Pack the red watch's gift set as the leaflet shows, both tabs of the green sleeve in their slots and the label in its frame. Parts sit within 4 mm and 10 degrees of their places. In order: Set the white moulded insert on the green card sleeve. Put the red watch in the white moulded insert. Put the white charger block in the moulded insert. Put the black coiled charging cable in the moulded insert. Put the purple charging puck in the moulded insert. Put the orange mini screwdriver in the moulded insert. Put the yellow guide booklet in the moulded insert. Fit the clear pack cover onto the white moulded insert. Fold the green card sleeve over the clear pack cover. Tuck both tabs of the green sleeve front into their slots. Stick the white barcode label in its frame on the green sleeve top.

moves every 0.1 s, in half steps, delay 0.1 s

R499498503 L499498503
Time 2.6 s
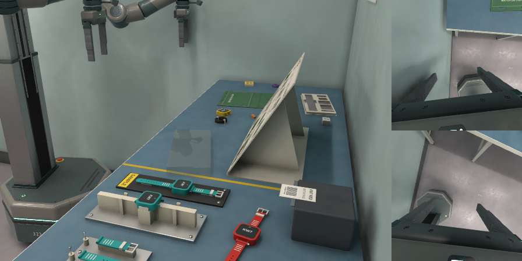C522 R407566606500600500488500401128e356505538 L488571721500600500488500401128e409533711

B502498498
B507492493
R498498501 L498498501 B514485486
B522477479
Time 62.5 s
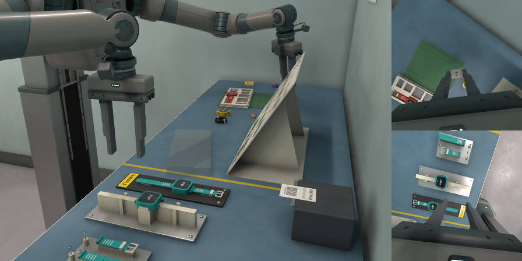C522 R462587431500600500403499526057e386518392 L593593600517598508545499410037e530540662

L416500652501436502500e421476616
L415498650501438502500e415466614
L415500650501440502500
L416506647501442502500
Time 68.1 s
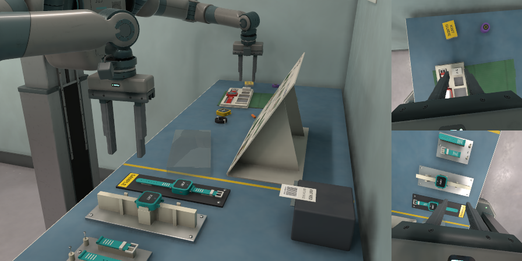C522 R462587431499600500403499526057e387518392 L562602656504598517597500475047e496528701

L474442437496520500500
L457448401494524501500
L446464371495526503500e543524466
L439482356493528503500
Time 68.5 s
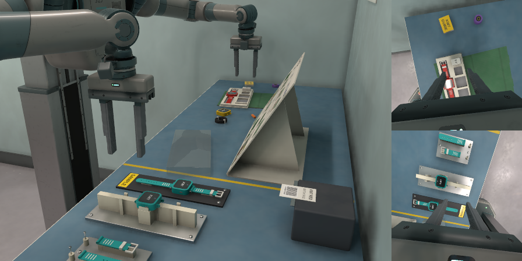C522 R462586432499600500403499526057e387518392 L558594645506599514594499465067e497527700

L437494351494528505500
L436498349494530505500
L436498349494530505500
L436498349494532505500e578546409
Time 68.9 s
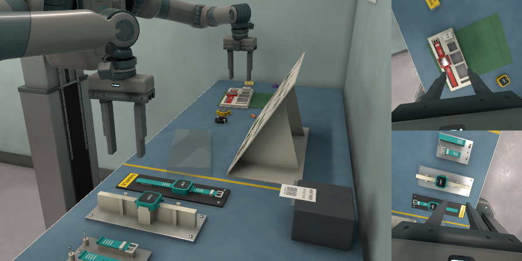C522 R462587431499600500403499526057e387518392 L548593620505599510587500450067e507534692

L437498346492532506500e584522402
L438498348492532506500e585510395
L438498348492530506500e585496387
L436502349494530505500e581504378
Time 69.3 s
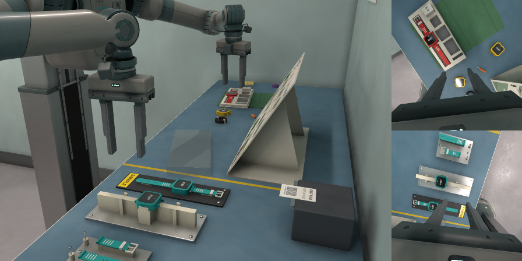C522 R462587431499600500403499526057e387518392 L538593595504600505576500436067e520540677

L437516353494528505500e571518370
L439536361494528505500
L450564387495526504500
L461580415495522504500
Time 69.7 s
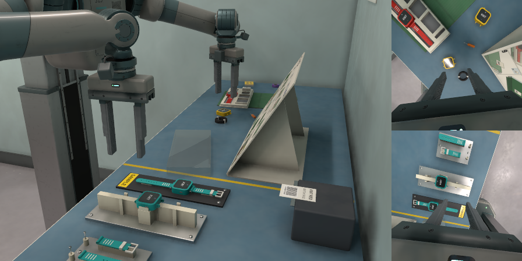C522 R462587431499600500403499526057e387518392 L529596571502600502565500424067e532542656

L476580451495516503500
L490566478
L495542494
hold
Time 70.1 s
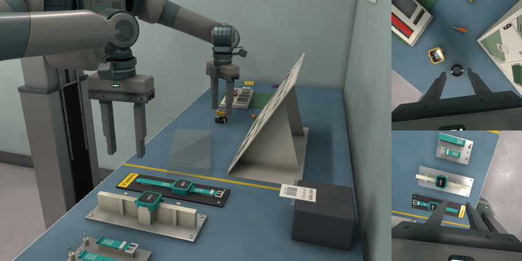C522 R462587431500600500403499526057e387518392 L525609563500600500558500419067e533551646

L498506501500500500500
hold
hold
hold
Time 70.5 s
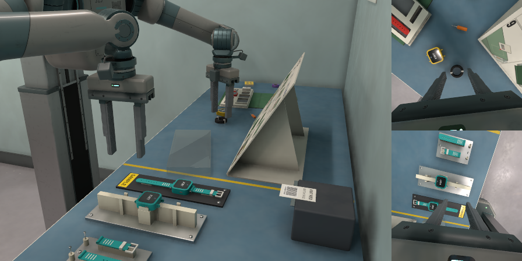C522 R462587431500600500403499526057e386518392 L525610562500600500558500419067e532553646

hold
hold
L500500504
hold
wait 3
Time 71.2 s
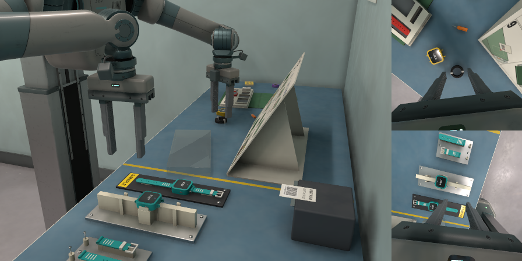C522 R462587431500600500403499526057e387518392 L525611563500600500558500419067e532553647

L498508501500502500500
L497518499500504500500
L497526499
L498524501
L499518503
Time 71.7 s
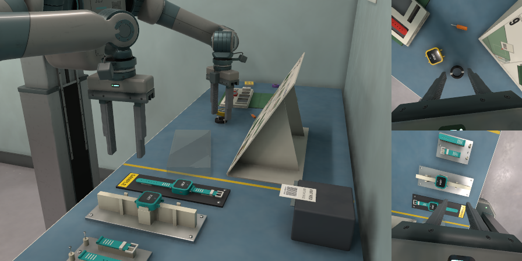C522 R462587431500600500403499526057e387518392 L525613563500600500557500418067e532554647

L499512503498502501495
hold
L499502503499500498495
L498500501499500498500
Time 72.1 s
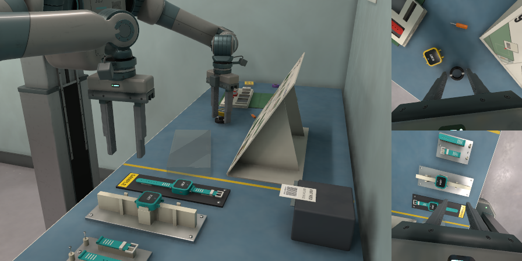C522 R462587431500600500403499526057e387518392 L525616563499600500556500417062e531555647

L498500501500500500495
L498500501500500500500
L501498502500500500495
L499498503
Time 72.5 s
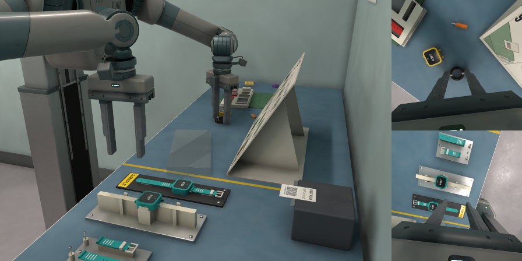C522 R462587431500600500403499526057e387518392 L525616562500600500556500417052e531555647

L499498503500500500495
hold
hold
L498494501
L498486501500500500495
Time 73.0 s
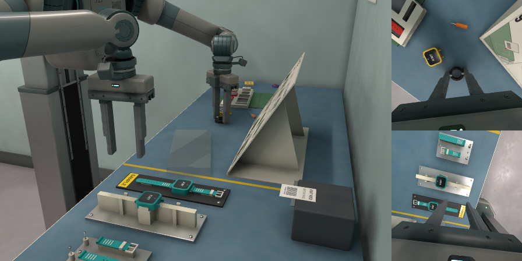C522 R462587431500600500403499526057e387518392 L525616563500600500556500417045e531555647

L500472500
L499462503
L499460503
L499466503
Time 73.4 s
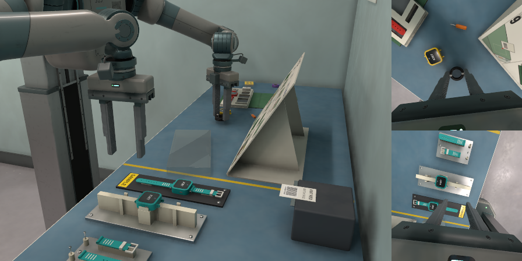C522 R462587431499600500403499526057e387518392 L525613562500600500556500417045e532554647

hold
L498490501
hold
hold
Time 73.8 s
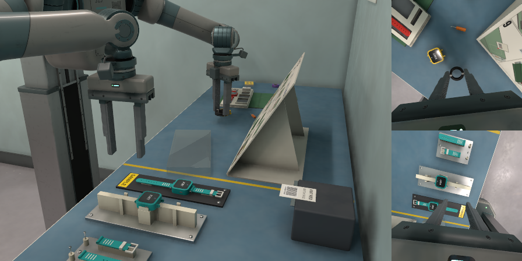C522 R462587431500600500403499526057e387518392 L525608562500600500556500417045e533552646

L499498503
hold
L501484506500506500500
L504460513500516500500e510468511
L517434539500526500500
L531418574500534500500
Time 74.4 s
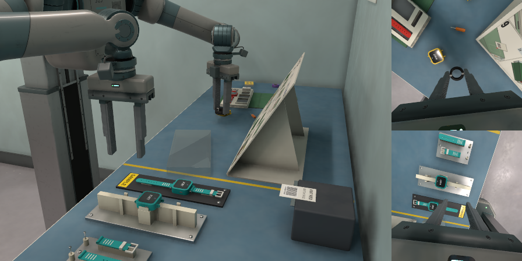C522 R462587431499600500403499526057e387518392 L525606563500600500554500416045e533551647

L546424609498540501500
L557444637498542501500
L564466651500544500500
L570484657500546500500
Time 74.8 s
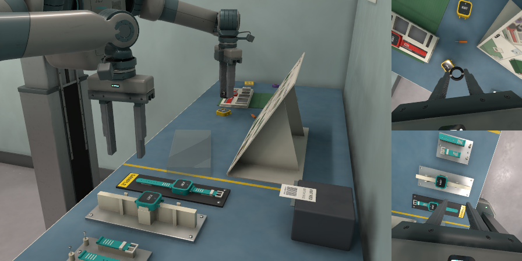C522 R462587431500600500403499526057e386518392 L532595577500600499535500406045e530539662

L570494659502548499500
L570498659502550499500
L570504659501548497500
L570514657499546498500
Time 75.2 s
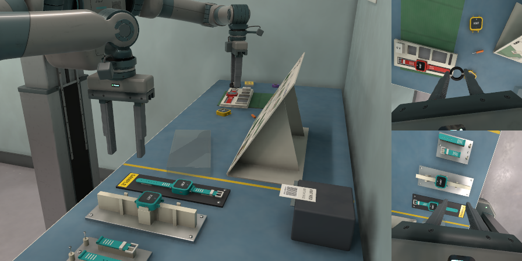C522 R462587431500600500403499526057e386518392 L543593603499600499510500400045e517531684

L563534643499544498500
L552560621502542499500
L536572589501536497500
L521572552501526497500
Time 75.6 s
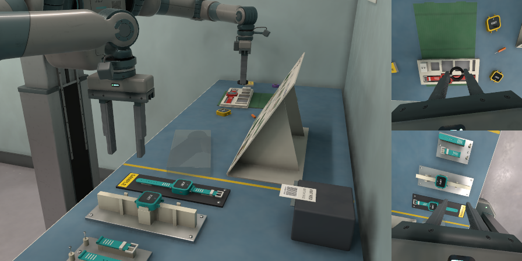C522 R462586432500600500403499526057e387518392 L554598627499600499485499401045e504526696

L510558524501516497500e496506502
L502542508
L500528500
L497518499
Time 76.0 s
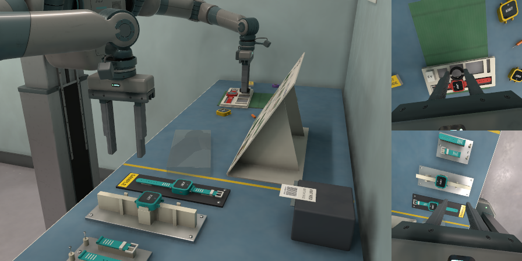C522 R462587432499600500403499526057e387518392 L557608633500600500473499404045e502526697

L497510499
L497506499
hold
hold
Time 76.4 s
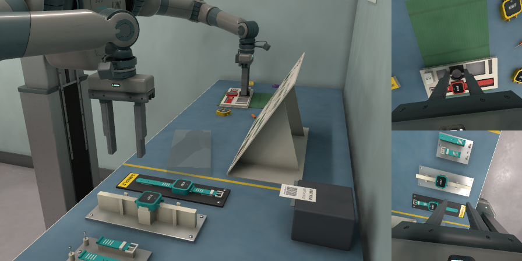C522 R462587431499600500403499526057e387518392 L556611633500600500473500404045e502527697

hold
L498498501
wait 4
L497498499
hold
hold
L499498498491500495500
L499500498485502492500
L499502498485500492500
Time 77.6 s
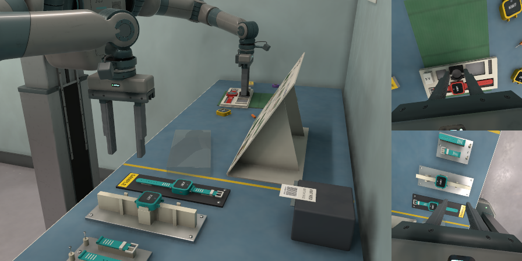C522 R462587431499600500403499526057e387518392 L556611633500600499473499404045e502527697

L497504499
L498504501496500497500
L497504504
L497502504502500499500
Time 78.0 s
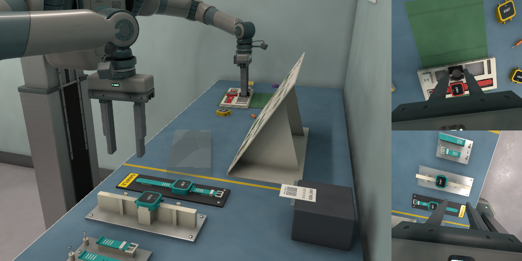C522 R462586432500600500403499526057e387518392 L556612633504600492472494404045e499526700

L497502504503500501500
L498502501506500504500
L499504498510500506500
L499504498512500506500
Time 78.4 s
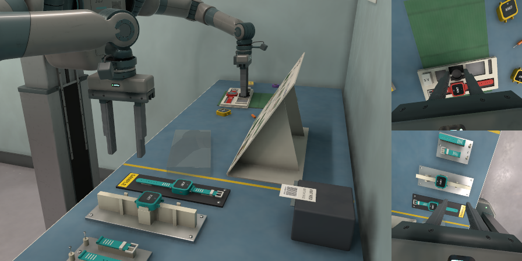C522 R462587432499600500403499526057e387518392 L556613633503600494472495404045e499526700

L499506498512500506510
hold
hold
hold
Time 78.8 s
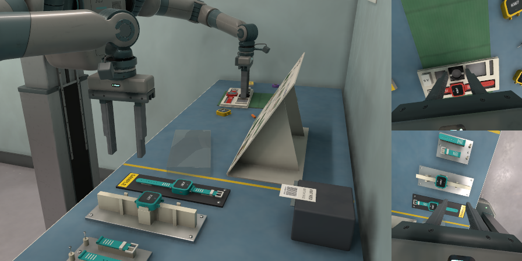C522 R462587431499600500403499526057e387518392 L556614633500600500472500404055e503528697

L498496501
L498486501
L498474501
L500456500
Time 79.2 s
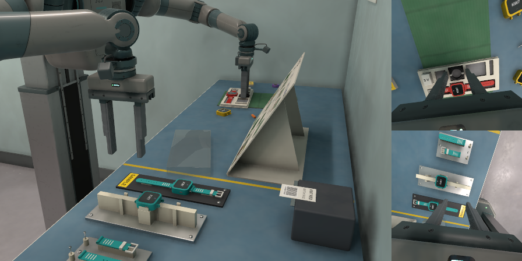C522 R462587431499600500403499526057e387518392 L556613633500600500472500404055e503528696

L498446501
L497448499
L497460499
L500476500
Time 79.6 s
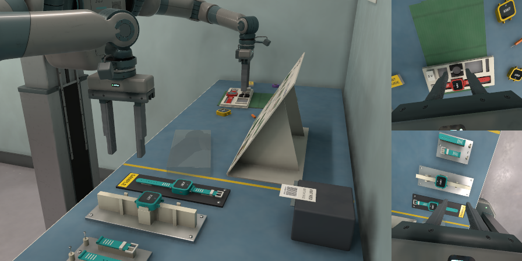C522 R462587431499600500403499526057e387518392 L556605633500600500472500404055e502526697

L498488501
hold
hold
hold
L505478506498480496500
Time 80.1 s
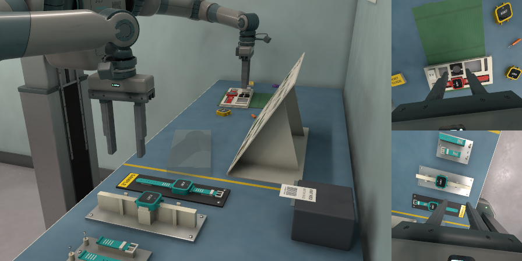C522 R462587431499600500403499526057e387518392 L556603633500600500472500404055e502525697

L516456519499458494500
L541440547499436489500
L565440575498422487500
L586458599500414487500
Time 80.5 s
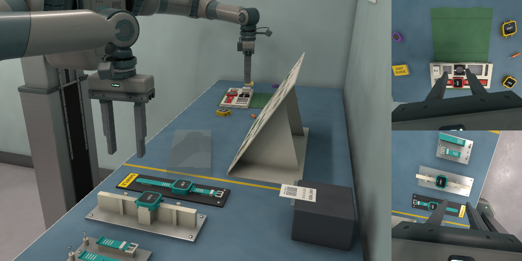C522 R462587431499600500403499526057e387518392 L560597637503600500495500400055e501523699

L598476610502408486500
L603490617506404486500
L607496619509402487500
L605498620509402487500e536508474
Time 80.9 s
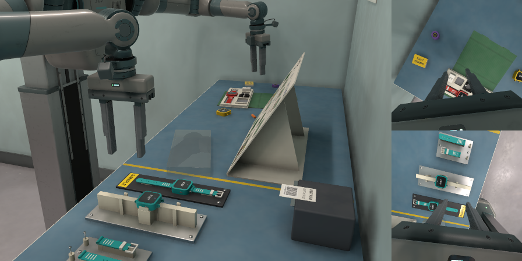C522 R462586432500600500403499526057e387518392 L576593654509599505546500411055e499521700

L605504620512402488500
L603518617513406489500
L598538610514410491500
L579564590514418493500
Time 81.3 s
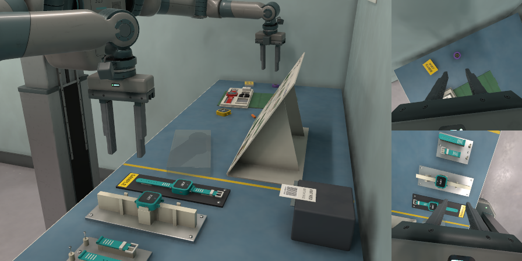C522 R462586432500600500403499526057e387518392 L593594674509598515585500448055e506524695

L557580568514426493500
L532578538511448495500
L513564518507470497500
L503540505
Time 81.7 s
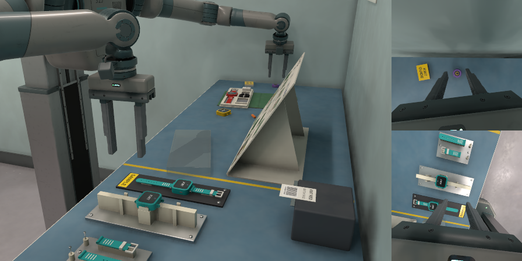C522 R462587432499600500403499526057e387518392 L602606685503597524599501484055e516530684

L500520500
hold
hold
hold
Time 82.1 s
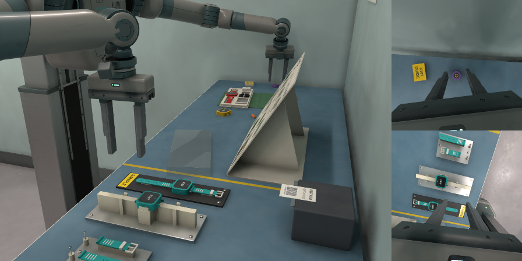C522 R462586432500600500403499526057e386518392 L603610685503597525599500487055e517533682

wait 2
L495508498
L492518497502498499500
L492522497
L495520498
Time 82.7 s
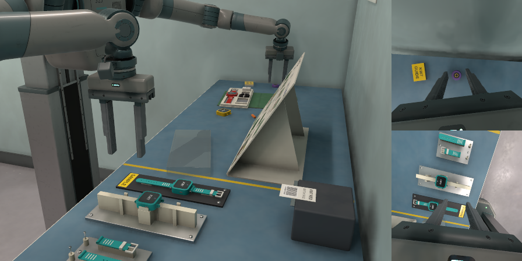C522 R462587432499600500403499526057e387518392 L602612685503597525599500487055e517533682

L497514499500500500500
L497510499500500500460
L497504499500500500460
L497502499500500500460
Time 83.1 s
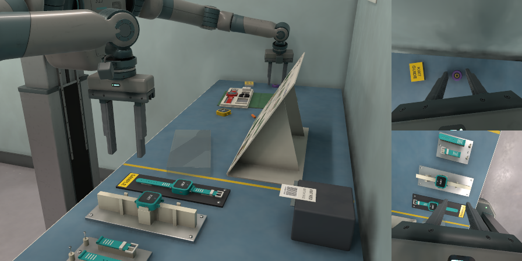C522 R462587432499600500403499526057e387518392 L602615685503597526599500488055e517535682

L499500498500500500467
L499498498
L499494498
L497486499
L498472501
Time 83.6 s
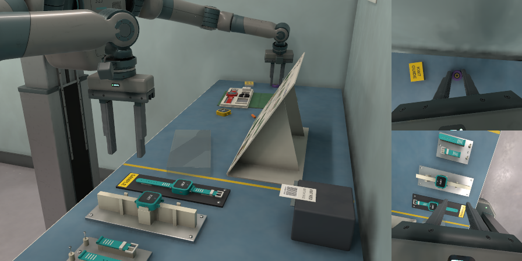C522 R462587432499600500403499526057e387518392 L602615684503596526599500488032e517535682

L498460501
L498460501
L498466501e503482501
L498478501
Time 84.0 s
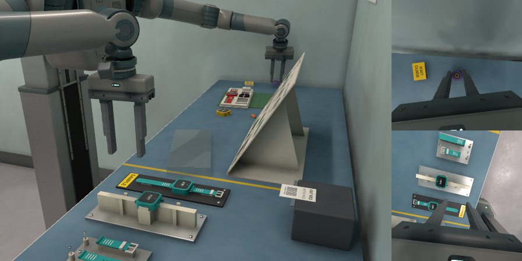C522 R462586432499600500403499526057e387518392 L602610684503597526599500487032e517533683

hold
hold
hold
L491474495500502500500
